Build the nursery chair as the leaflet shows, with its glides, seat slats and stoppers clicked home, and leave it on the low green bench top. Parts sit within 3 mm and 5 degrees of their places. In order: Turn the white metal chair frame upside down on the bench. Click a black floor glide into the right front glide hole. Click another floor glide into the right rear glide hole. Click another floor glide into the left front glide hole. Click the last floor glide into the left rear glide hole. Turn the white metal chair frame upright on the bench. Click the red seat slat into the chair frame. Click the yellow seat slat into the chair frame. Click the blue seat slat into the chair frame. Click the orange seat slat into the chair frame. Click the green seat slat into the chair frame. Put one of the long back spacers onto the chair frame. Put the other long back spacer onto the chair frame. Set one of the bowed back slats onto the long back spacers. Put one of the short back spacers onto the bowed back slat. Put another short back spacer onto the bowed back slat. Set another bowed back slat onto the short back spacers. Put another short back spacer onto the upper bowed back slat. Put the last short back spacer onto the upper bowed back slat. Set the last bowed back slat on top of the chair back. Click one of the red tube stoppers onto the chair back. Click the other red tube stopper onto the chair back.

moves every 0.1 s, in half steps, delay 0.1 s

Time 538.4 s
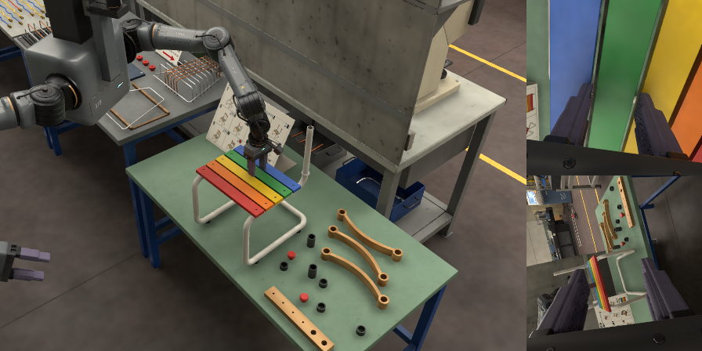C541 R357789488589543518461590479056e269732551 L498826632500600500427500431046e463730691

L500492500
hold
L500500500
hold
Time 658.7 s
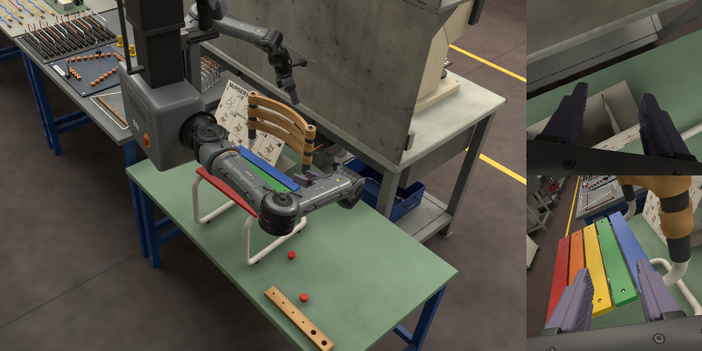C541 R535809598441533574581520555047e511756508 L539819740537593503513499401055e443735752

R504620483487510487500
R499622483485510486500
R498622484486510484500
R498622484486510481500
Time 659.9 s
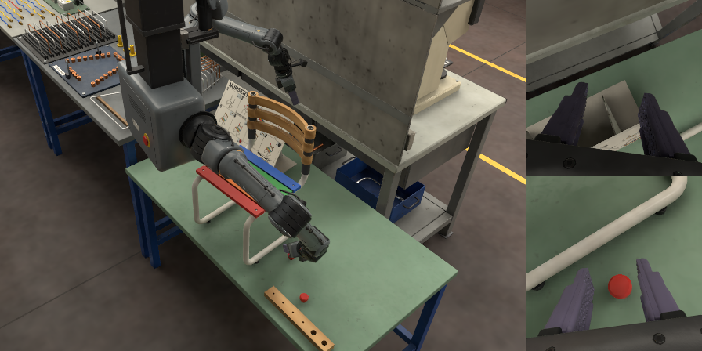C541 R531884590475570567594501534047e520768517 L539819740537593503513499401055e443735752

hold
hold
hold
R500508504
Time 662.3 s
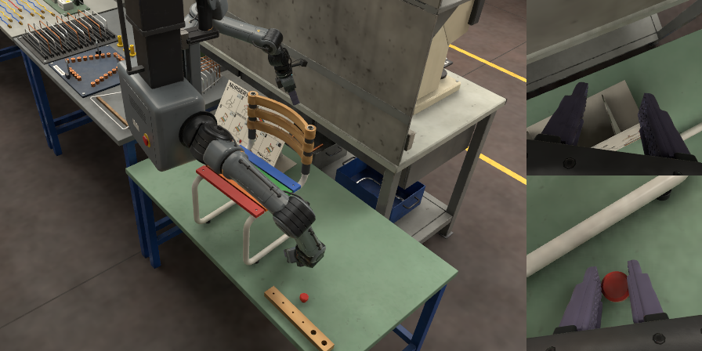C541 R531889592477571567594500533030e521770519 L539819740537593503513499401055e443735752

R509428508500504500500
R514412519499506502500
R522400528498510503500
R528394534499514502500
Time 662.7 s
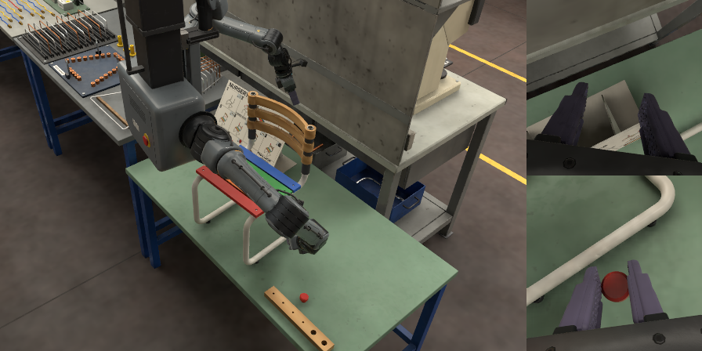C541 R534870595480571567596501528030e514761511 L539819740537593503513499401055e443735752

R532392532499514502500
R531390525499514502500
R533390519499514502500
R534390514499514502500e467492481
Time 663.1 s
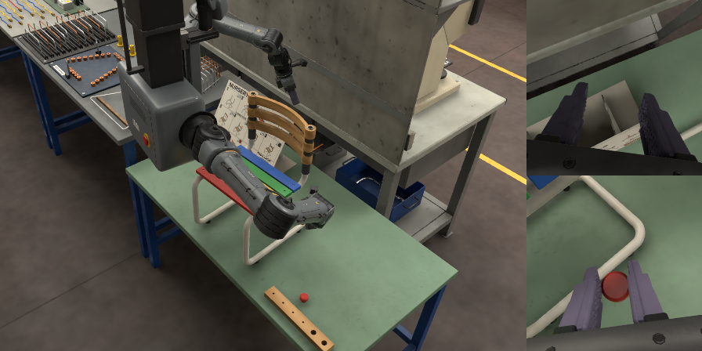C541 R541846601487572568599502517030e506756504 L539819740537593503513499401055e443735752

R531388511499514502500e469498482
R529386507499512502500
R528386504500512500500
R527388503500512500500
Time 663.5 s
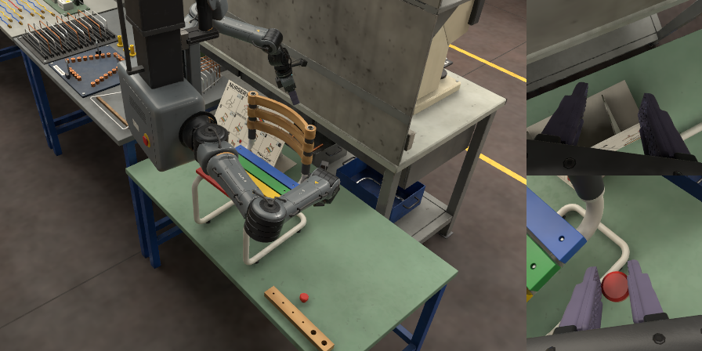C541 R548820602494573569600502506030e500755501 L539819740537593503513499401055e443735752

R521386504500510500500
R516384505502510501500
R509386508502510501500
R502386516501508498500
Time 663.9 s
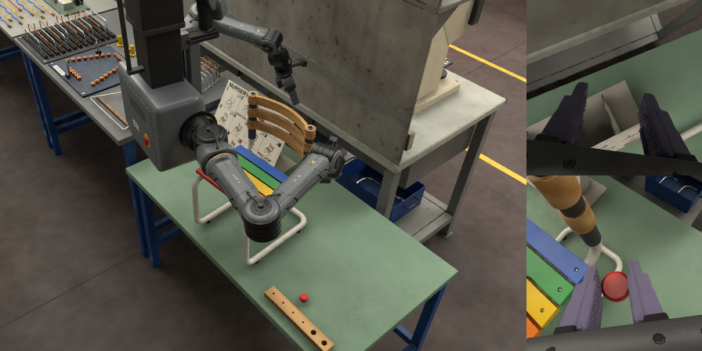C541 R552795603500572569600502498030e500754501 L539819740537593503513499401055e443735752

R492388528501506498500
R482392536501506498500
R472404544501504498500
R467418548503502499500
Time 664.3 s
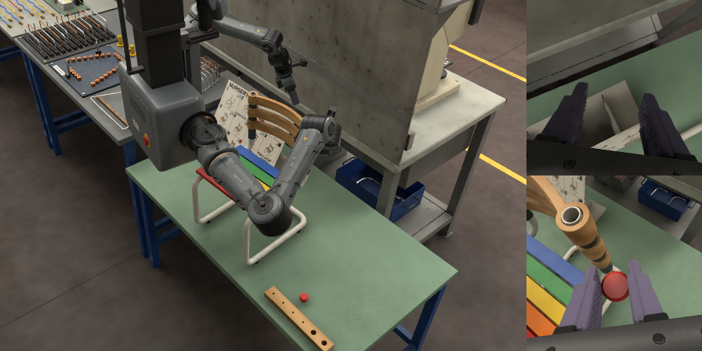C541 R548771610505572569600500493030e507751505 L539819740537593503513499401055e443735752

R473440542503500499500
R481462530501500498500
R489482517501500498500
hold
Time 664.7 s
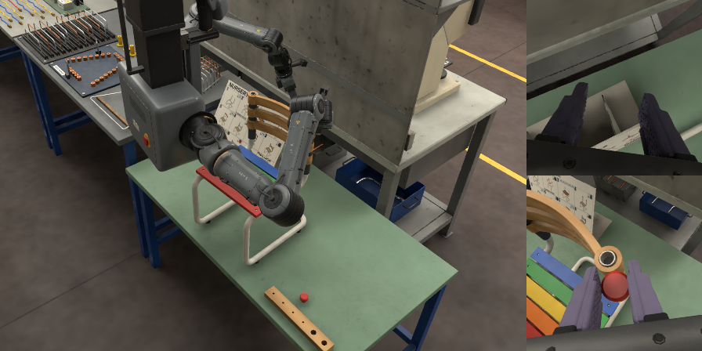C541 R543762617506571570600500493030e512748509 L539819740537593503513499401055e443735752

hold
hold
R498502522
R496504543502500501500
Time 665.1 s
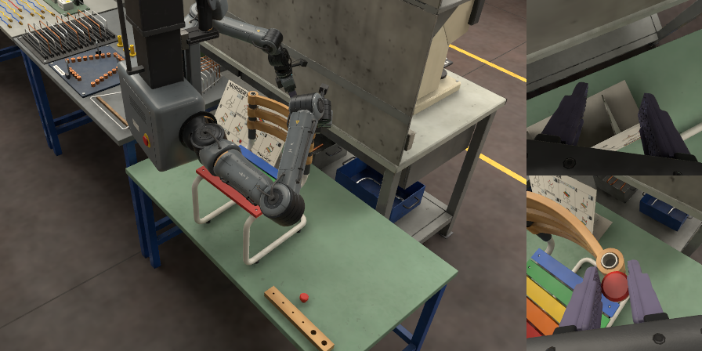C541 R543762619505571570600500493030e513748509 L539819740537593503513499401055e443735752

R495506549
R495506544
R497504527
R500504507
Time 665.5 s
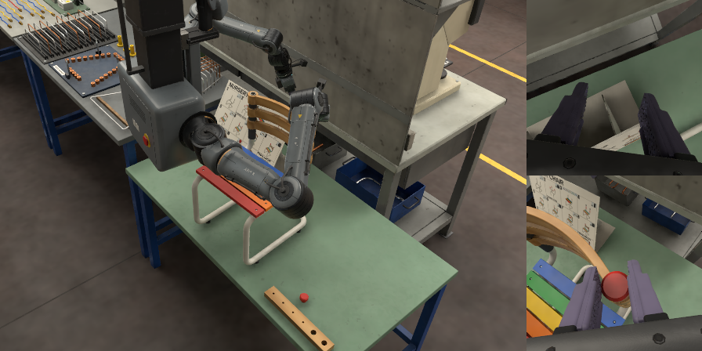C541 R542763628505571571600500493030e519746514 L539819740537593503513499401055e443735752

R500510500
R498518499
R498520499
R500520500
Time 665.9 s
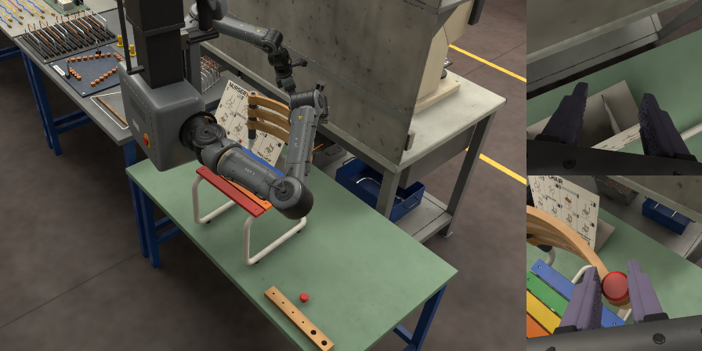C541 R542766628505570571600500493030e518747513 L539819740537593503513499401055e443735752

R500520500
R500516500
R500512500
R498512499
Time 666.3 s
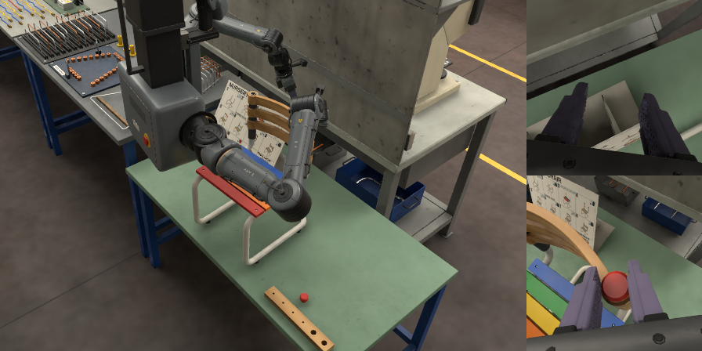C541 R542768628505570571600500493030e517748512 L539819740537593503513499401055e443735752

hold
hold
R498504499
R498498499
R500496500
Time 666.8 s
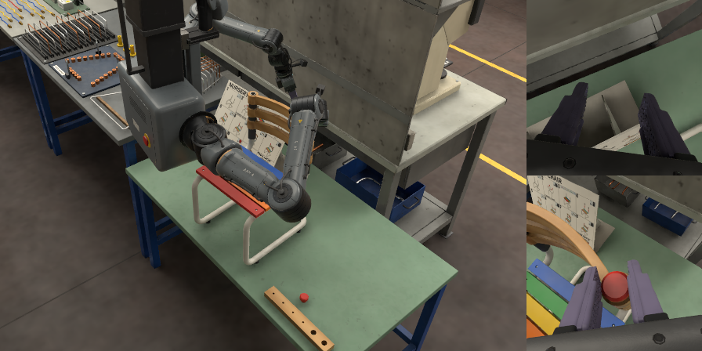C541 R542768628505570571600500493030e517748513 L539819740537593503513499401055e443735752

hold
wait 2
R501496498500500500515
hold
hold
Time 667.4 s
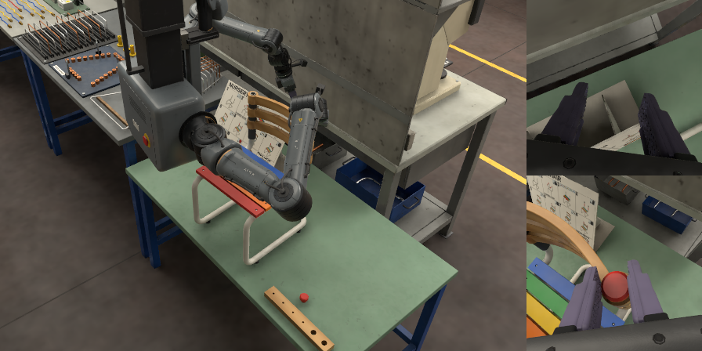C541 R542768628505571571600500493030e518748513 L539819740537593503513499401055e443735752

hold
hold
hold
hold
hold
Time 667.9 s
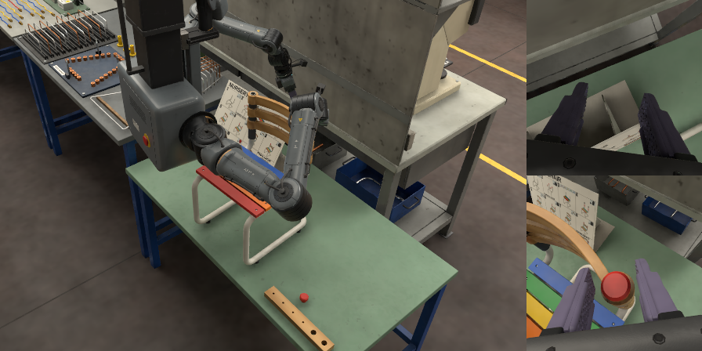C541 R542768628505570571600500493045e518748513 L539819740537593503513499401055e443735752

R498482484
R497468465501500503503
R502482442505498508500
R505508425511496512500
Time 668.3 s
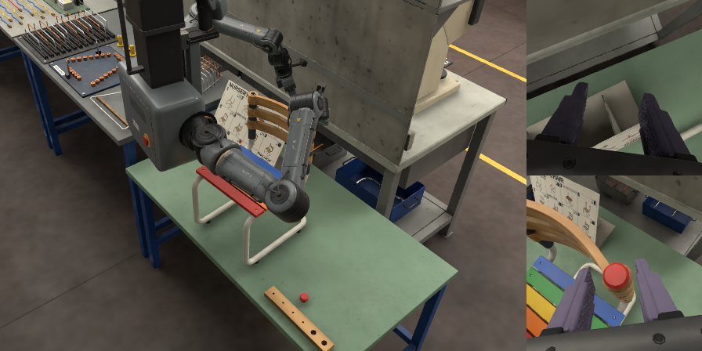C541 R542764621503569572600503493045e513749509 L539819740537593503513499401055e443735752

R508538417517494518500e414538445
R510560414518492524500
R515568417522490526500
R522576421522490526500
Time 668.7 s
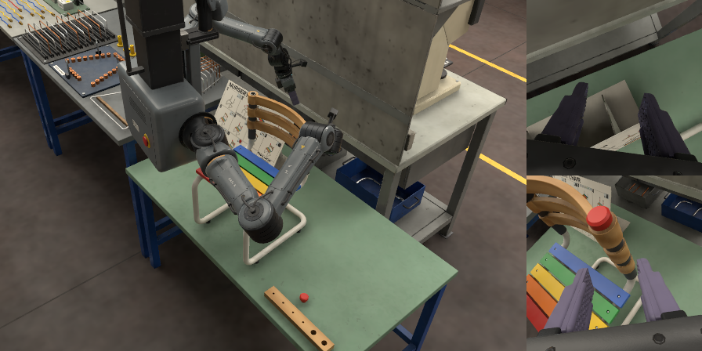C541 R545775602488558581598520501048e495755498 L539819740537593503513499401055e443735752

R528582427520492527500
R533586438520492527500
R538590453519492526500
R541596467517492525500
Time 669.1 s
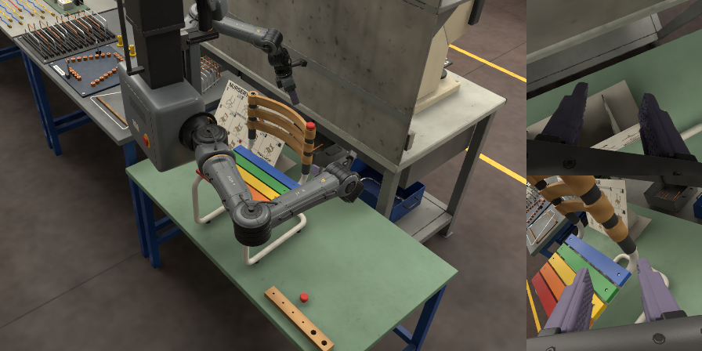C541 R552794588472540587592538512048e496754499 L539819740537593503513499401055e443735752

R544600483514494523500
R546600499511498519500
R543596511507500514500
R539594518502502511500
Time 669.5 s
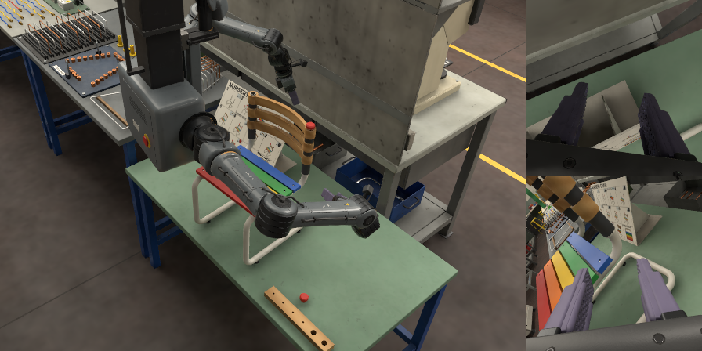C541 R561816586464526590584550519048e512757508 L539819740537593503513499401055e443735752

R533596523497506505500
R525602523491510499500
R514610511487514491500
R500614496481518485500
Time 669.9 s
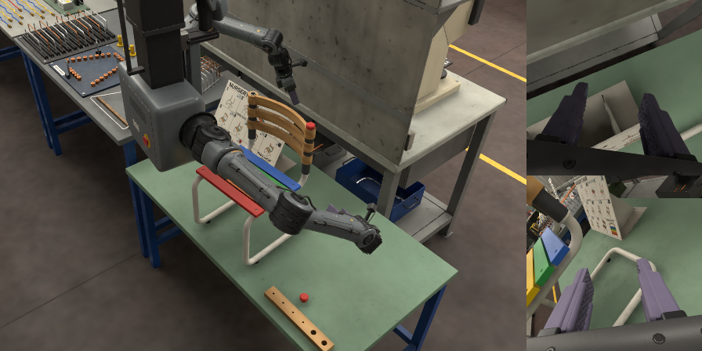C541 R567839590469531590585551511048e520764515 L539819740537593503513499401055e443735752

R482606469475522479500
R469596444471524474500
R459582426472522473500
R454570416476520475500
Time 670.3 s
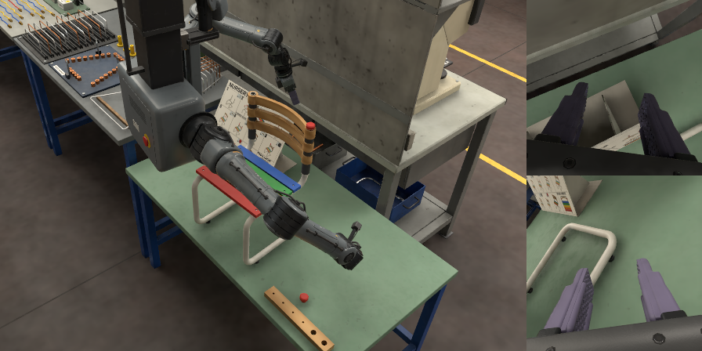C541 R560861579491552585593535489048e513762509 L539819740537593503513499401055e443735752

R451558409477518476500 L500500500
R451552406479516477500
R450548404481516478500
R448546403480514480500e469486482 Le500498500
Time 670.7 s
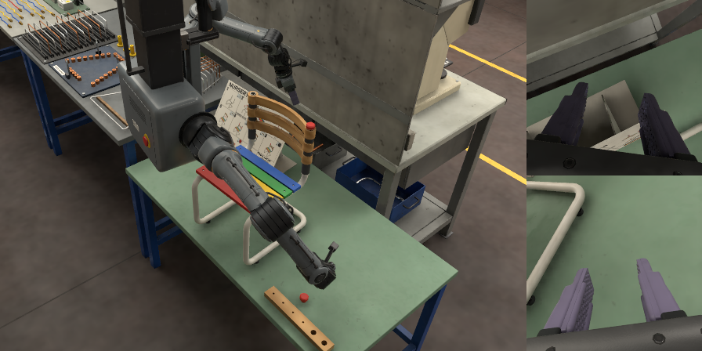C541 R549873558511565575595515473048e505757503 L539819740537593503513499401055e443735752

R453544410481512481500e483496489
R462542426486510484500e503508502
R475546458491506492500
R494542491
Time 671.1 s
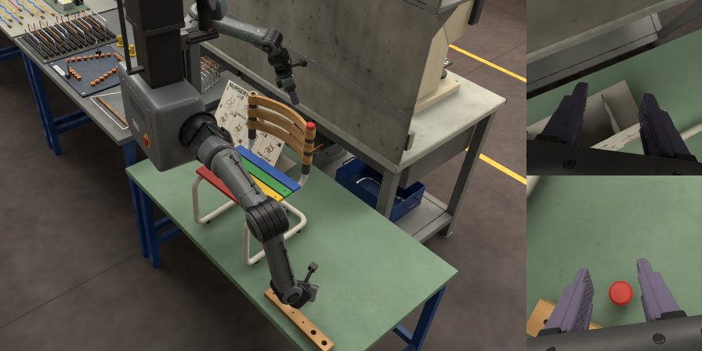C541 R541883542524571567594501465048e504758503 L539819740537593503513499401055e443735752

R501526503
hold
R499502497
hold
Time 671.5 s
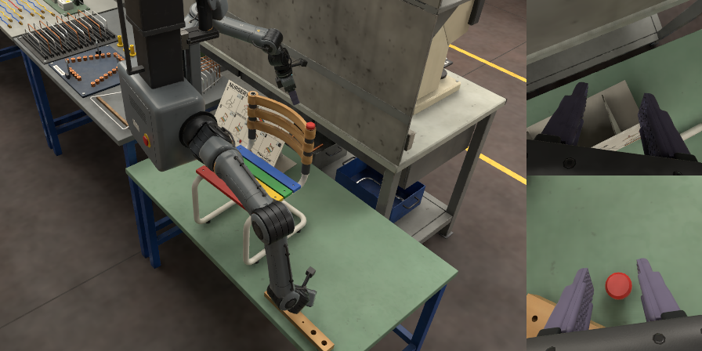C541 R541886542524571567594501465048e506762505 L539819740537593503513499401055e443735752

R501502503
R501510503499502497500
R501520503
R502524504
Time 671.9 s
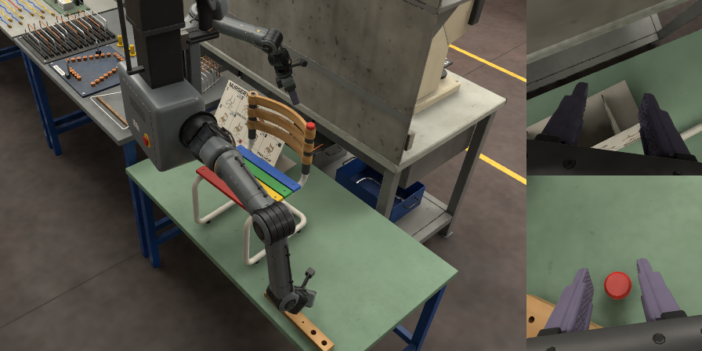C541 R541888543525571566593500464048e508764506 L539819740537593503513499401055e443735752

R504520505e503522507
R502512501
R497504498
hold
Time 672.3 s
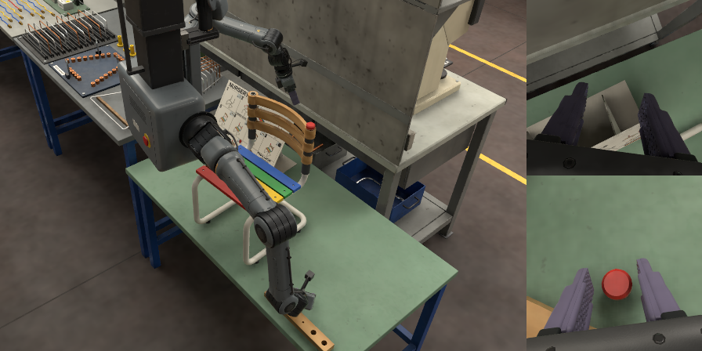C541 R541891543525570566593500464048e509767507 L539819740537593503513499401055e443735752

R502498501500500500460
R500500500500500500460
R500500500500500500460
R500500500500500500460
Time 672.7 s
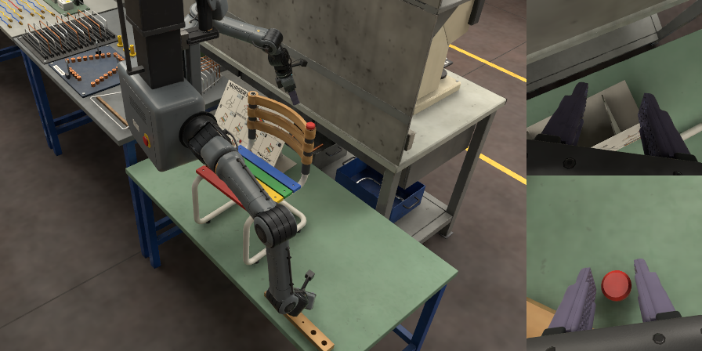C541 R541891543525570566593500464030e509767507 L539819740537593503513499401055e443735752

R500500500500500500470
hold
hold
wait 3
R502476501
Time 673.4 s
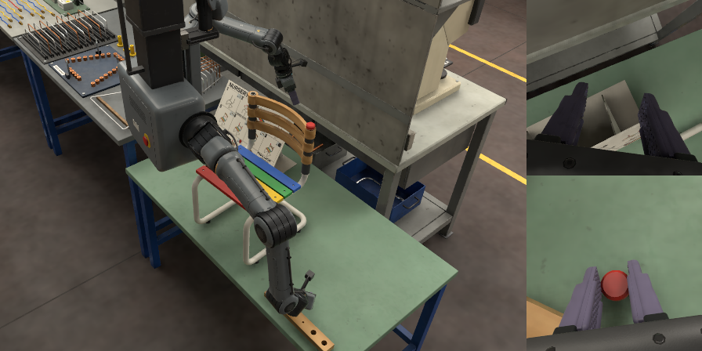C541 R541891543525570566593500464030e509767507 L539819740537593503513499401055e443735752

R504450505
R519440526505494496500
R535440556513488491500
R551446583519484489500
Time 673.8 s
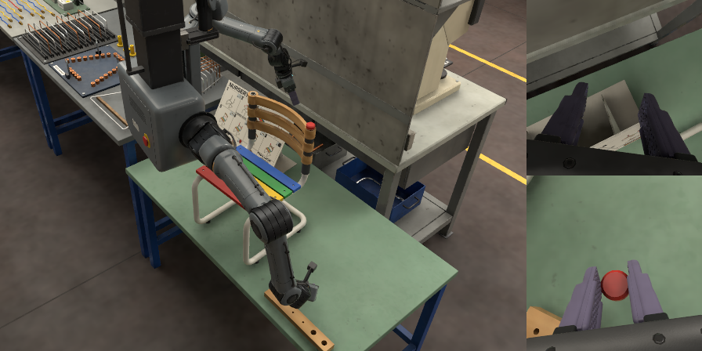C541 R545879549525567570595498468030e505758504 L539820740537593503513499401055e443735752

R560452596521482485500
R560454598521480485500
R557450596523480486500
R554444597523480486500
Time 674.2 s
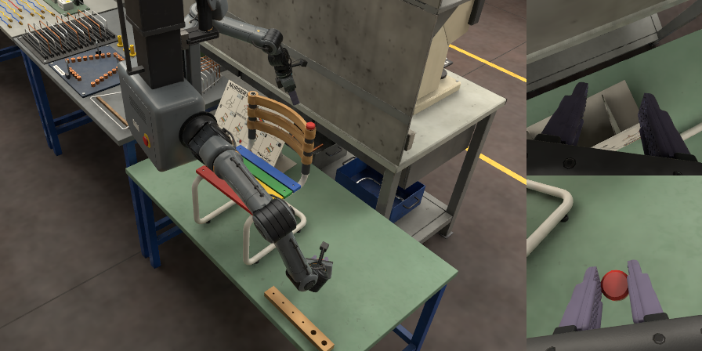C541 R558868571520551583598492482030e509762506 L539819740537593503513499401055e443735752

R549440598521480485500
R543436596521480485500
R539432594523480486500
R533426593523478486500
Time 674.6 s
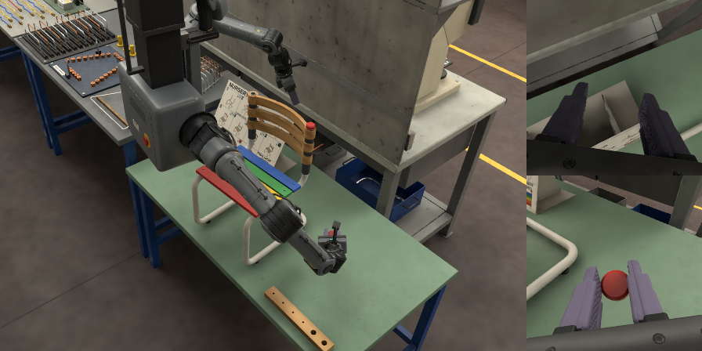C541 R568854592511535593598483495030e514766511 L539819740537593503513499401055e443735752

R529422592522478488500
R524418589522478488500e533508531
R516416589522476488500
R510412587521474490500
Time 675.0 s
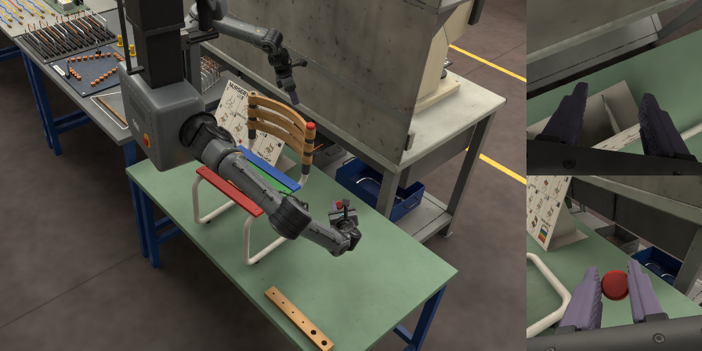C541 R574836613496518598596473509030e521768517 L539819740537593503513499401055e443735752

R501414584520474491500
R492412583519472493500
R485412583516470494500
R477412580514468493500
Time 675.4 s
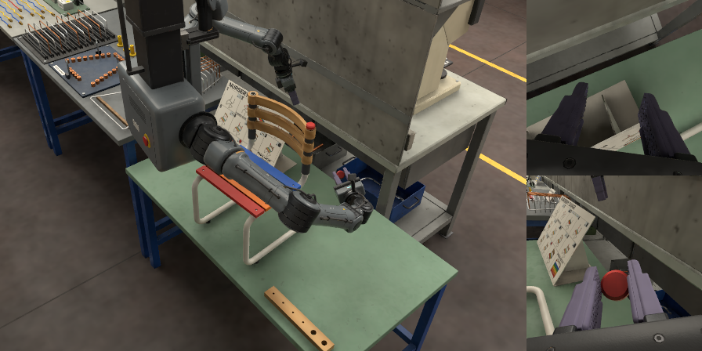C541 R572817631475505597591466525030e528769525 L539819740537593503513499401055e443735752

R468412579513466494500
R459416576508466495500
R451420573503464495500
R443424570500462496500
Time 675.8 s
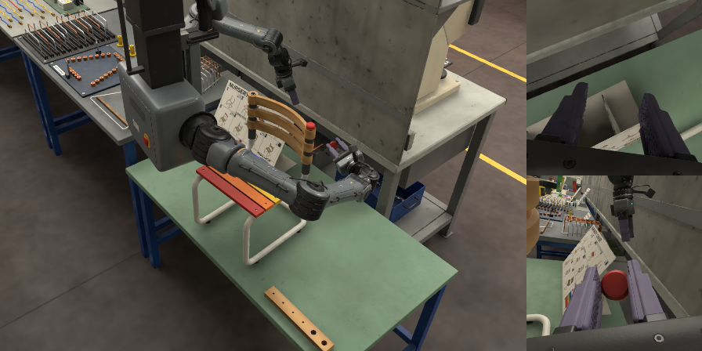C541 R563798648451501587580460545030e535766536 L539819740537593503513499401055e443735752

R437426569496460495500
R428430563490460494500
R423434557485460490500
R417438551480460487500
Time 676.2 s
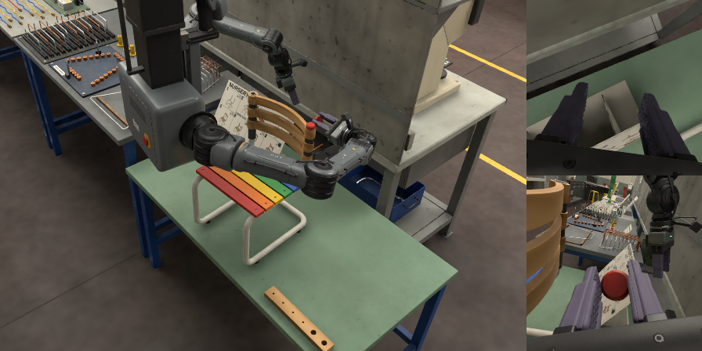C541 R547782662427509568560460570030e542756550 L539819740537593503513499401055e443735752

R413442546475460484500
R407446540469460478500
R405450536466462471500
R406456532464466467500
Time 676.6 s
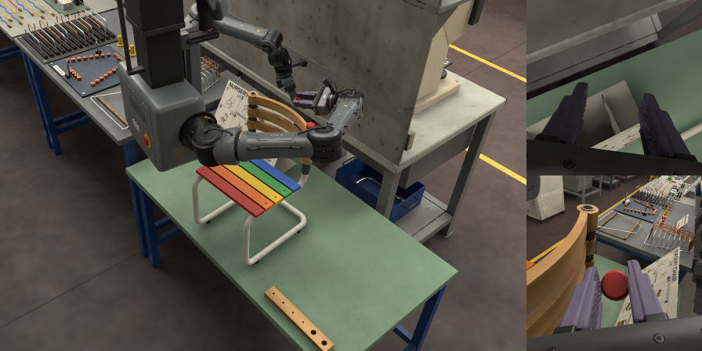C541 R527770672414534539530471591030e544733568 L539819740537593503513499401055e443735752

R407462526463468465500
R410472521466472461500
R418478516469476463500
R438484512478482472500
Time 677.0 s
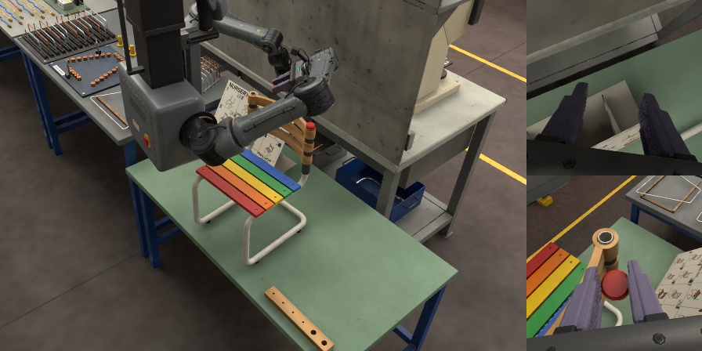C541 R508763677423563508504493600030e532707587 L539819740537593503513499401055e443735752

R456490510487488480500
R476496504492494490500
hold
hold
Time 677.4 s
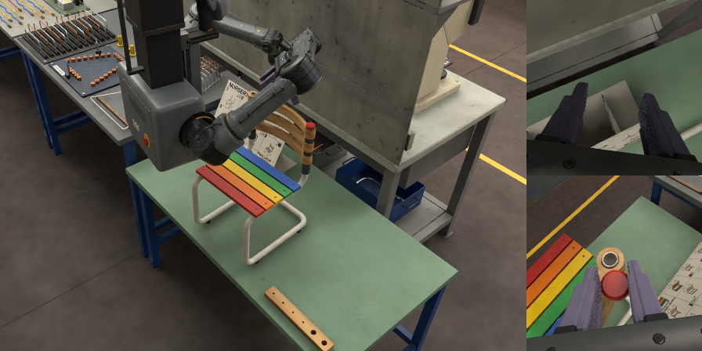C541 R502762678429571498498500600030e526701593 L539819740537593503513499401055e443735752

hold
R478502498
R458504495
R452504493
